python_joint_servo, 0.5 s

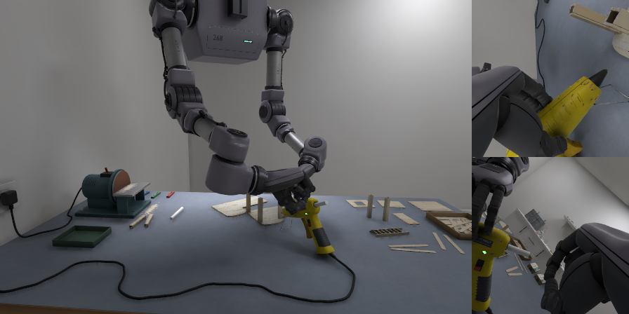R joints 22 2 57 80 -75 -114, 523 -55 163, 30 58 -76, -3 80 60, 0, tips 15 40 109, 21 50 110, 5 44 70, -11 41 62, -27 38 56. L joints -6 -2 69 -120 55 32, 400 38 91, 57 -18 -80, 22 97 -7, 30, tips 15 -24 124, 22 -68 126, 5 -68 125, -13 -68 121, -32 -66 109. Torso joints 639. Base. Camera 980 -514 400, -85 49 -19, 50 87 0
right.servo_j([0.384, 0.031, 0.987, 1.391, -1.316, -1.989])
right.gripper.move(0.000)
right.move_thumb(0.015, 0.040, 0.109)
right.move_index(0.021, 0.050, 0.110)
right.move_middle(0.005, 0.044, 0.070)
right.move_ring(-0.011, 0.041, 0.062)
right.move_little(-0.027, 0.038, 0.056)
left.servo_j([-0.098, -0.042, 1.197, -2.098, 0.961, 0.557])
left.gripper.move(0.030)
left.move_thumb(0.015, -0.024, 0.124)
left.move_index(0.022, -0.068, 0.126)
left.move_middle(0.005, -0.068, 0.125)
left.move_ring(-0.013, -0.068, 0.121)
left.move_little(-0.032, -0.066, 0.109)
torso.move(0.639)
base.move(0.000, 0.000, 0.000)

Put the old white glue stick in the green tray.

right.servo_j([0.311, -0.042, 1.062, 1.432, -1.207, -1.978])
right.gripper.move(0.018)
right.move_thumb(0.016, 0.024, 0.109)
right.move_index(0.023, 0.069, 0.110)
right.move_middle(0.005, 0.044, 0.074)
right.move_ring(-0.011, 0.040, 0.067)
right.move_little(-0.027, 0.038, 0.059)
left.servo_j([-0.097, -0.042, 1.198, -2.098, 0.961, 0.559])
left.gripper.move(0.014)
left.move_thumb(0.019, -0.055, 0.113)
left.move_index(0.021, -0.051, 0.120)
left.move_middle(0.005, -0.060, 0.122)
left.move_ring(-0.013, -0.065, 0.120)
left.move_little(-0.034, -0.065, 0.109)
